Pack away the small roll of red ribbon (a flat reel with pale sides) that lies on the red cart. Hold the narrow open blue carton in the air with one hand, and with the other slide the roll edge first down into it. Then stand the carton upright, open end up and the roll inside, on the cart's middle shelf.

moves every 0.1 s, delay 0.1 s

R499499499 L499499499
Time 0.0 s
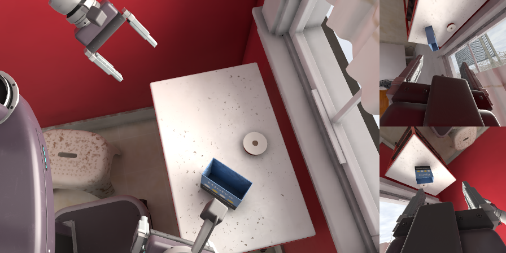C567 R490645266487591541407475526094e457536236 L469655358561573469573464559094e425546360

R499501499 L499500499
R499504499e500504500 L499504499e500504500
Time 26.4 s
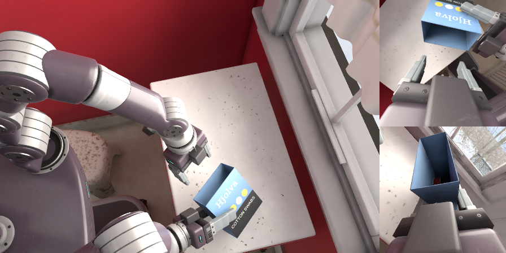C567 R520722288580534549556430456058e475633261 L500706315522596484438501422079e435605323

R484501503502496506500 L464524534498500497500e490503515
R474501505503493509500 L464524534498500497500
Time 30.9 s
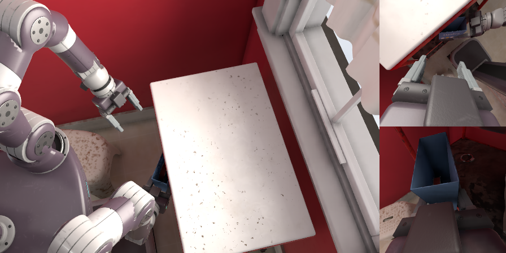C567 R477790328533547582592501462058e463694287 L451740361537588471438500422079e421623358

R532503536501520500500
R528505531500517501500
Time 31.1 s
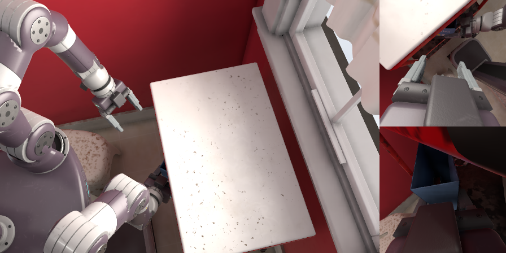C567 R484791336544547576586501449058e458695292 L451740361537588471438500422079e420623358

R523507525500514501500
R515509516500509500500
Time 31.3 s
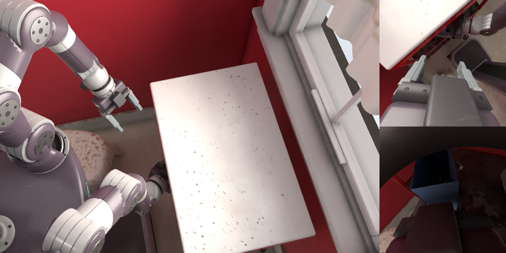C567 R491792343554547570579501439058e456696294 L451740361537588471438500422079e420623358

R509509509500505500500
R505507504
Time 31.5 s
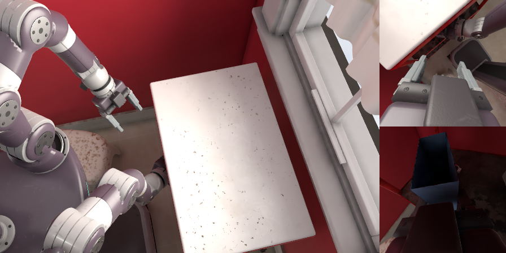C567 R494795347559547566574502433058e454700295 L451740361537588471438500422079e420623358

R502505501
hold
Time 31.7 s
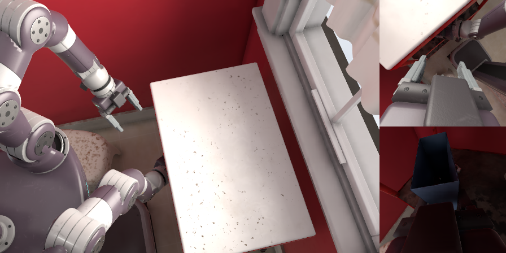C567 R496796348560547565573502432058e454702295 L451740360537588471438500422079e420623358

hold
hold
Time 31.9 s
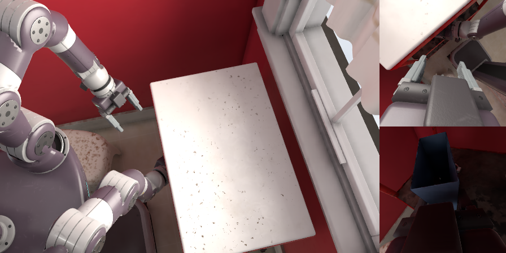C567 R496797348560547565573502432058e454703295 L451740360537588471438500422079e420623358

R500500499
R500503500
R500505500
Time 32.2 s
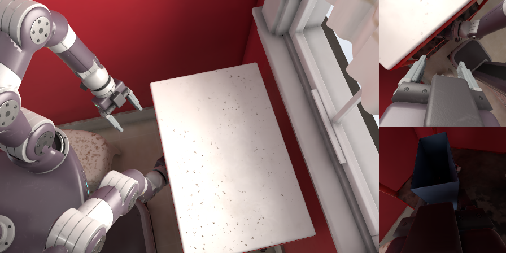C567 R496797348560547565573502432058e454703295 L451740360537588471438500422079e420623358

R499505499
R499504499
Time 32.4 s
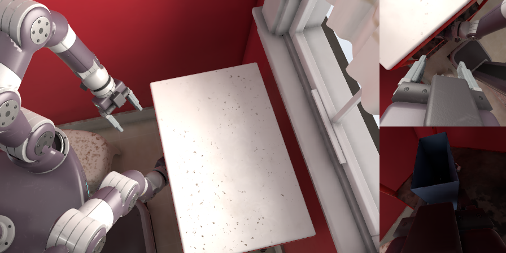C567 R496799348560547565573501432058e454704295 L451740360537588471438500422079e420623358

R499505499
R500499499
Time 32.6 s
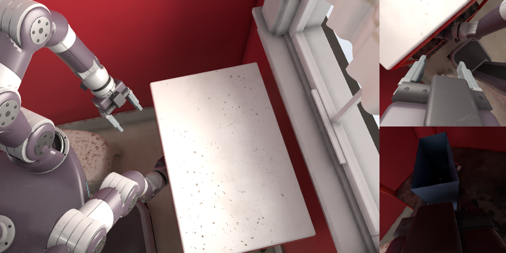C567 R496799348560547565573501432058e453705294 L451740360537588471438500422079e420623358

hold
hold
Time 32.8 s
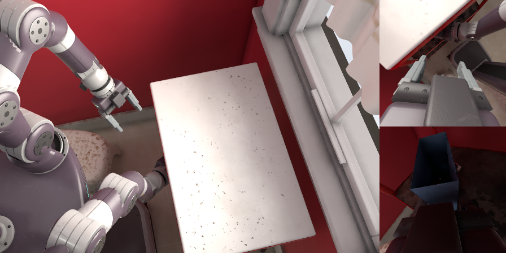C567 R496799348560547565573501432058e453705294 L450740360537588471438500422079e420623358

hold
hold
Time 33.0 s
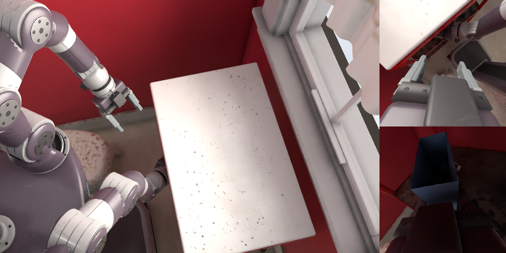C567 R496799348560547565573501432058e453705294 L451740361537588471438500422079e420623358

hold
R499499499500500500530
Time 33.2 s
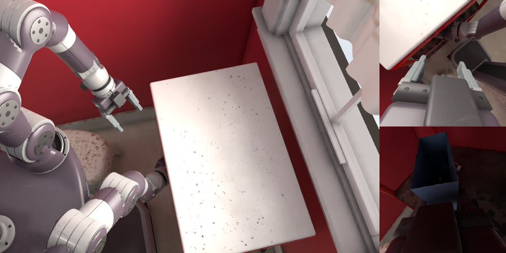C567 R496799348560547565573502432058e454705294 L451740360537588471438500422079e420623358

hold
hold
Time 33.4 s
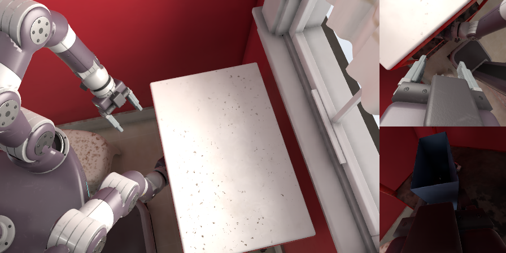C567 R496799348560547565573501432065e453705294 L451740360537588471438500422079e420623358

hold
hold
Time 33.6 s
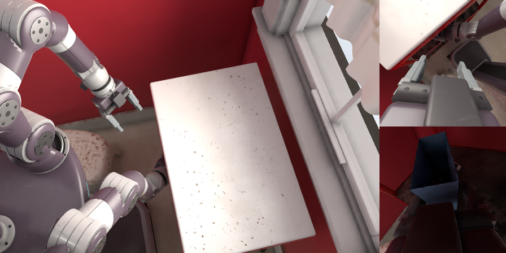C567 R496799348560548565573501432088e453705294 L451740360537588471438500422079e420623358

hold
Re503499506 Le500500502
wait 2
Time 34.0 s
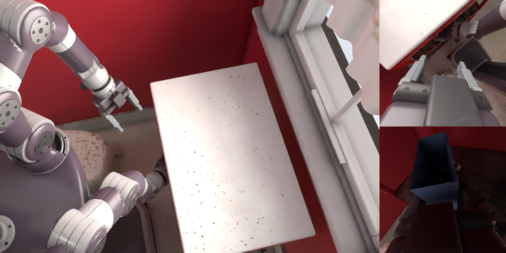C567 R496799348560547565573502432088e454704295 L451740360537588471438500422079e421623358

R499497498
R495498494
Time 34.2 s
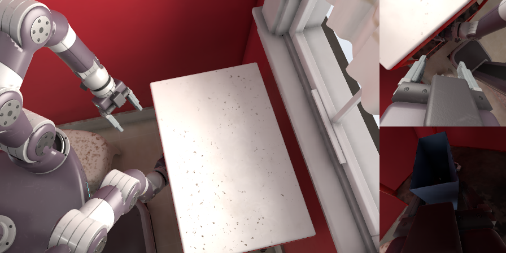C567 R496799348560548565573501432088e454704296 L451740361537588471438500422079e421623358

R490497489
R485497484
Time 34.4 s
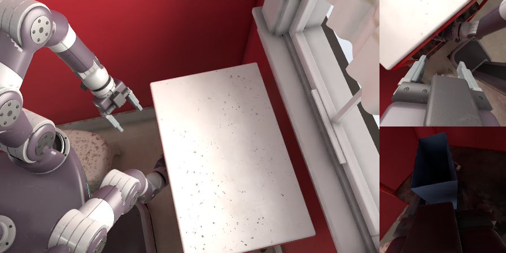C567 R495799347560548565573501432088e454704296 L451740360537588471438500422079e421623358

R481496479500499500500
R479495477500497499500
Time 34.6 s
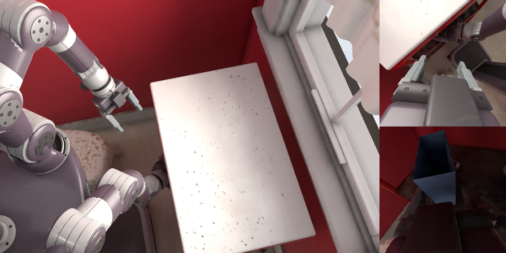C567 R492798344559548565573502432088e453702296 L451740360537588471438500422079e421623358

R479494476500494499500
R479493476500490500500
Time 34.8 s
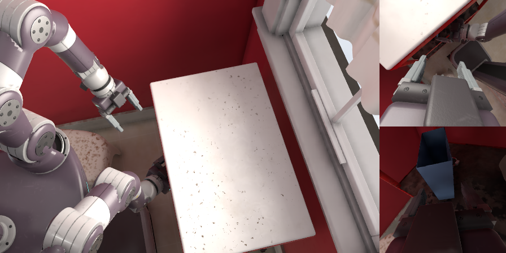C567 R488797339558548566574501433088e452701296 L451740360537588471438500422079e421623358

R480493475500486500500
R480492475501484499500
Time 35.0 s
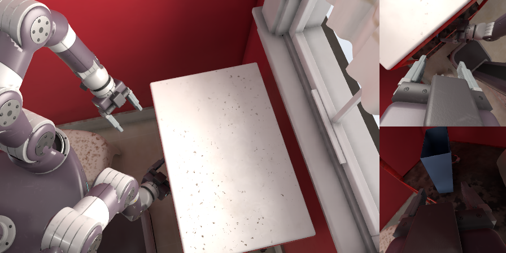C567 R484796336556548568577501436088e452699296 L451740360537588471438500422079e421623358

R479492475501482499500
R479491475500482500500
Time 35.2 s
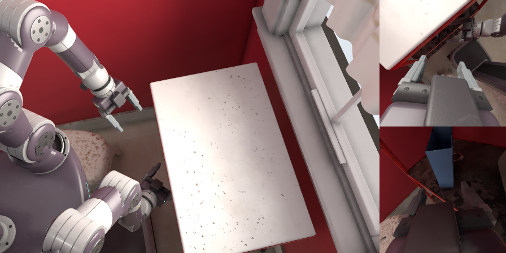C567 R479794329546548575585501447088e456698293 L451740360537588471438500422079e421623358

R480492475500482500500
R482493477500484500500
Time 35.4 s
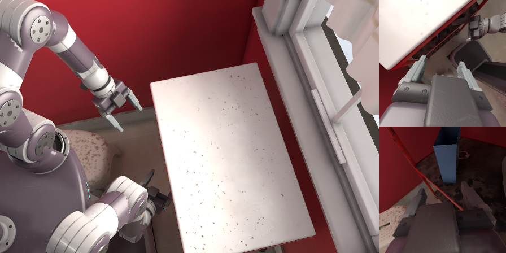C567 R474792324536548580591501458088e461697289 L451740360537588471438500422079e421623358

R485494481501486500500
R489495487501490500500
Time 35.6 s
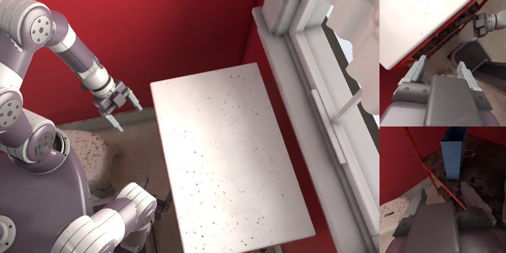C567 R470791320527548583595501469088e466696285 L451740360537588471438500422079e421623358

R493497492501494499500
hold
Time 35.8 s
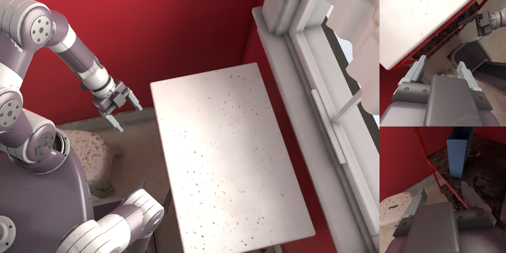C567 R468790317520548586597502476088e469696281 L451740360537588471438500422079e421623358

hold
hold
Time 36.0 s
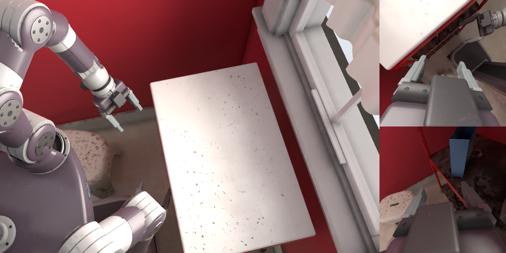C567 R467790316519547586598501478088e470696280 L451740361537588471438500422079e421623358

hold
hold
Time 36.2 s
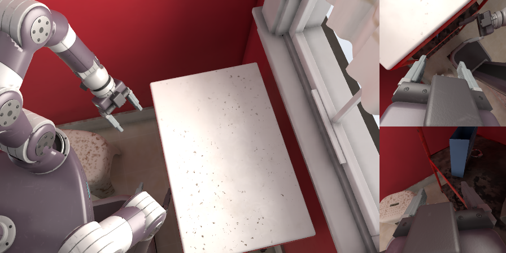C567 R467790316519547586598501478088e470696280 L451740361537588471438500422079e421623358

hold
hold
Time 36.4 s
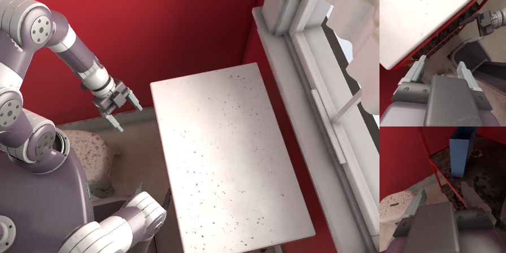C567 R467790316519547586598501478088e470696280 L451740361537588471438500422079e421623358

hold
hold
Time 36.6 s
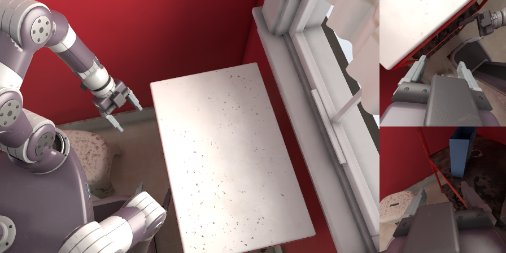C567 R467790316519547586598501478088e470697280 L451740361537588471438500422079e421623358

hold
hold
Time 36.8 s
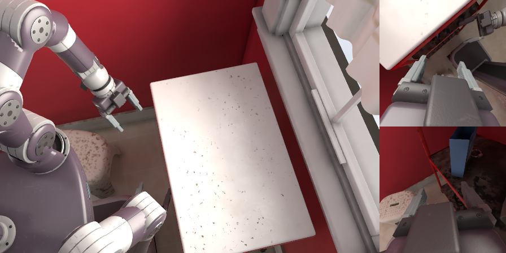C567 R467790316519547586598501478088e470697280 L451740361537588471438500422079e421623358

done
